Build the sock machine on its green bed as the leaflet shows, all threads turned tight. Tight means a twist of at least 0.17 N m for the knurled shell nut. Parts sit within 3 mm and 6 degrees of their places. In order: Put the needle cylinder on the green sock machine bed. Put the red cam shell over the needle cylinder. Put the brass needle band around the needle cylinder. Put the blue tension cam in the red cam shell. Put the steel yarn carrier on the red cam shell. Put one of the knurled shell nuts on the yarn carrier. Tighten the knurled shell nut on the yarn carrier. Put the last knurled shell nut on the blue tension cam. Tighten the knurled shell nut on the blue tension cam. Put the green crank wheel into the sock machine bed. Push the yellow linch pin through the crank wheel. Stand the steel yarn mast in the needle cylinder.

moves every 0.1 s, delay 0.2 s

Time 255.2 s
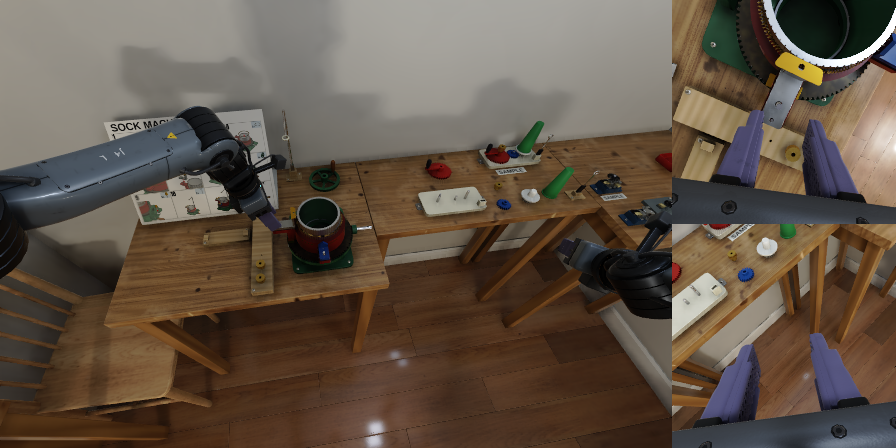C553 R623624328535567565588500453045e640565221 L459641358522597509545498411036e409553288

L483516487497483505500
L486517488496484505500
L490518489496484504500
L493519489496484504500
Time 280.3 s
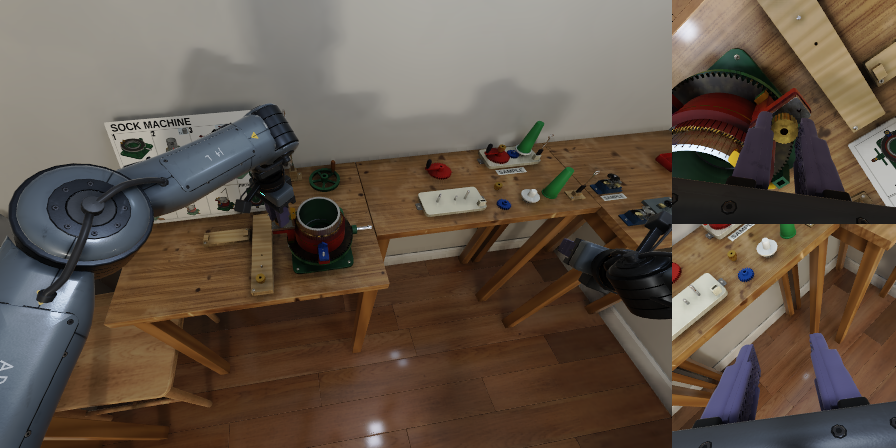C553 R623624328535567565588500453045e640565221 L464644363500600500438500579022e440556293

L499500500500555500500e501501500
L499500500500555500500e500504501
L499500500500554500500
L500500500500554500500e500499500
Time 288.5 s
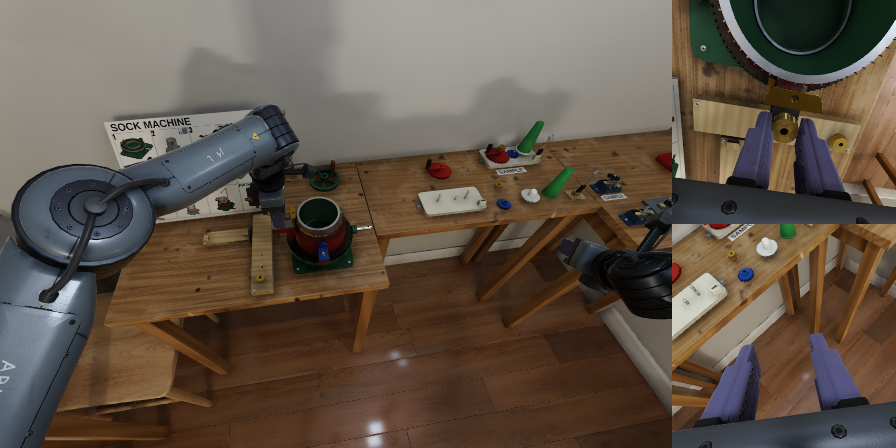C553 R623624328535567565588500453045e640565221 L464644363499600500494500400022e440555293

L499499500500521500500
L500499500499491500500
L499499500499464500505
L500500499500452500500
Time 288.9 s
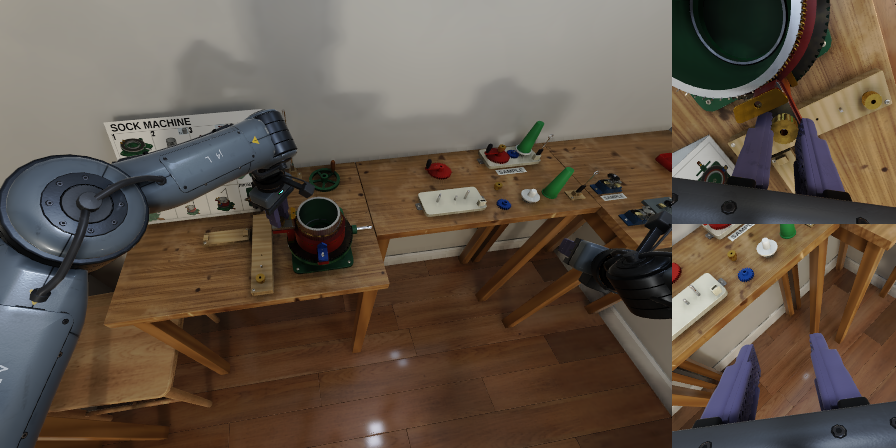C553 R623624328535567565588500453045e640565221 L464644363500600500451500413026e440553293

L499500499500450500500
L500500500500450500500
L500501500500452500500
L500502500500464500500
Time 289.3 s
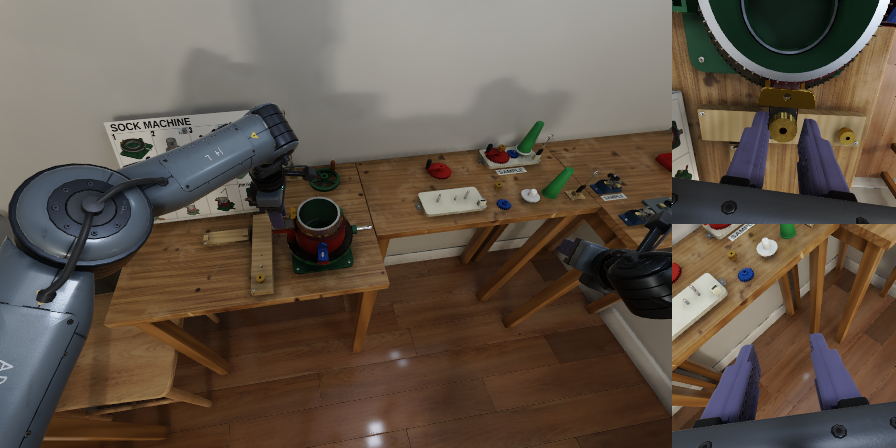C553 R623624328535567565588500453045e640565221 L464644363500600500521500402027e440558293

L500503500500477501500
L500502500500488501500
hold
hold
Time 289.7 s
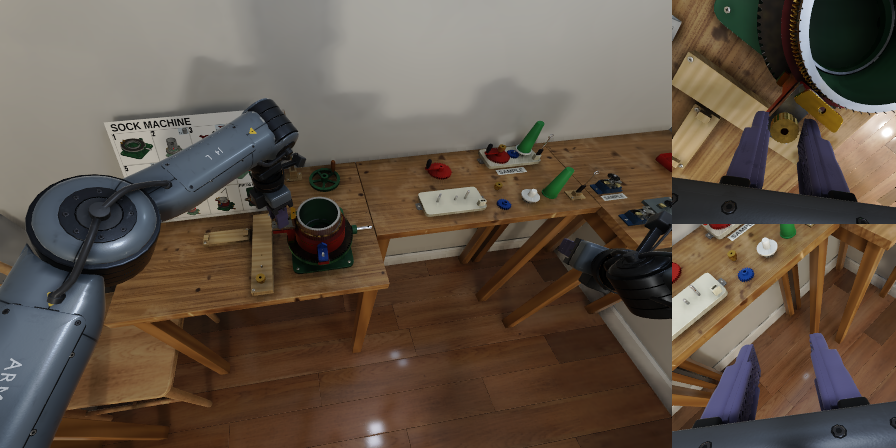C553 R623624328535567565588500453045e640565221 L464645363499600500564500423027e441561294

L500500500500501500472
hold
hold
hold
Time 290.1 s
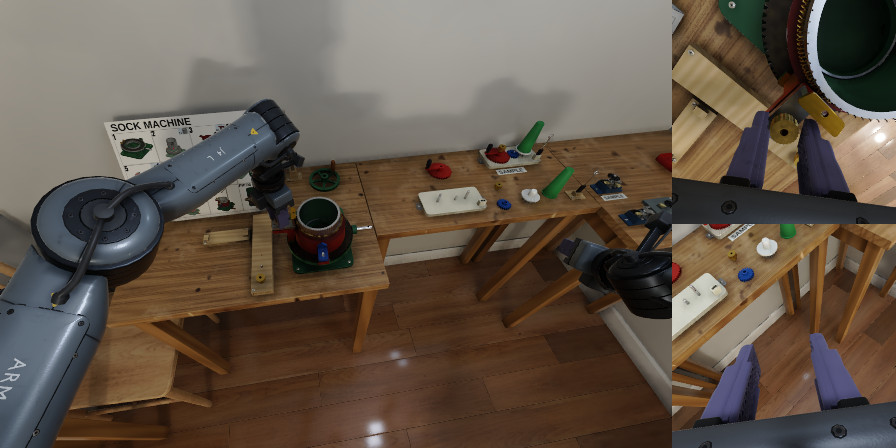C553 R623624328535567565588500453045e640565221 L464645363499600500565500424027e441561294

hold
hold
L500500500500503500500
L500500500500521500500
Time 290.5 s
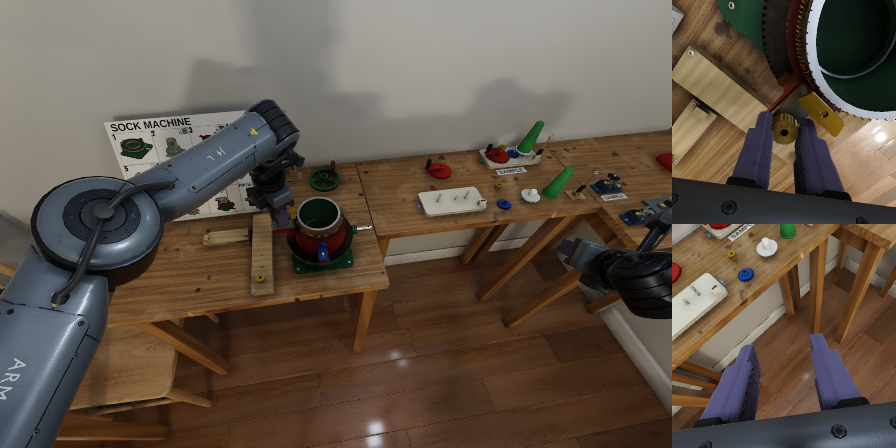C553 R623624328535567565588500453045e640565221 L464645363499600500565500424022e441561294

L500500500500536499500
L500500500500527500500
L500500500500511500500e501501500
hold
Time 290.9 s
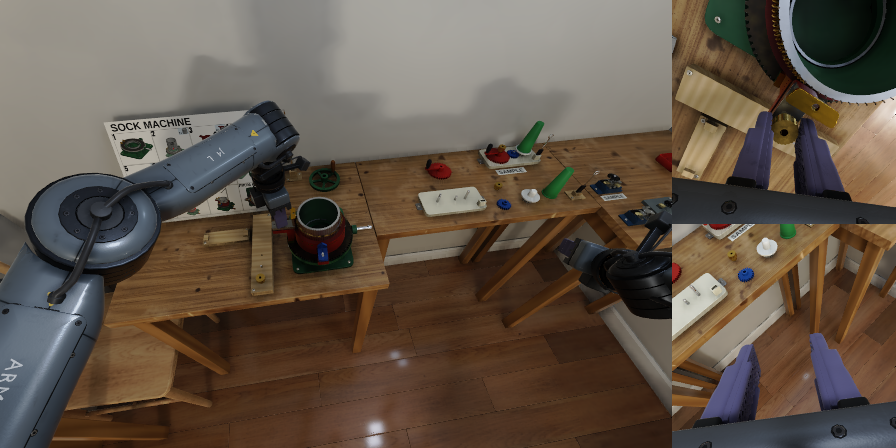C553 R623624328535567565588500453045e640565221 L464645363500600500537500407022e440559294

hold
L501500500500521500500
L501500500500541500500
L500500499500548500500
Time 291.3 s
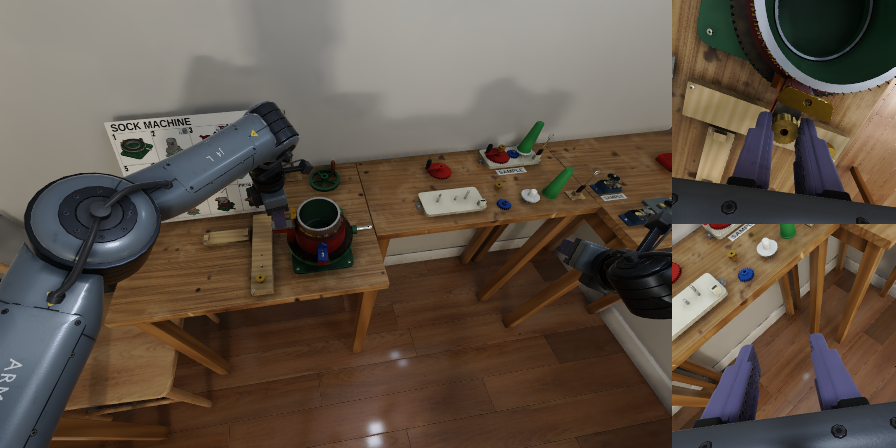C553 R623624328535567565588500453045e640565221 L464645363500600500530500405022e440559294

L500500499500545500500
L500500499499528500500
L500500499499511500500
hold
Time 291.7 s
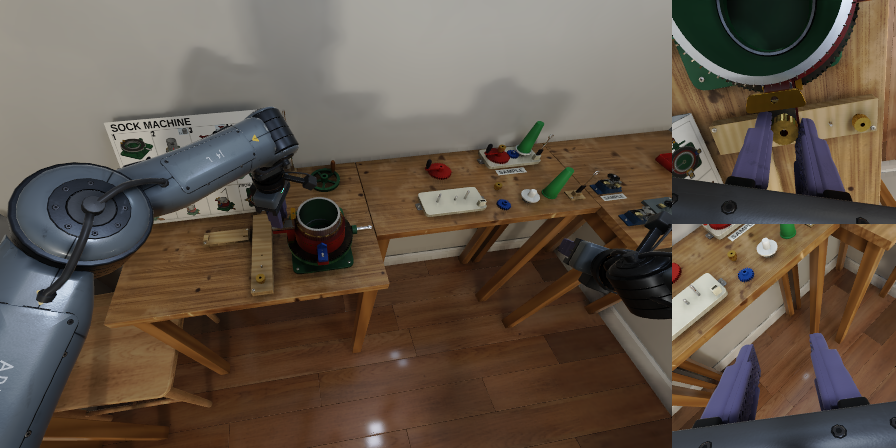C553 R623624328535567565588500453045e640565221 L464645363499600500466500406023e440555293

hold
L500500499500500500510
L500500499500500500505
hold
hold
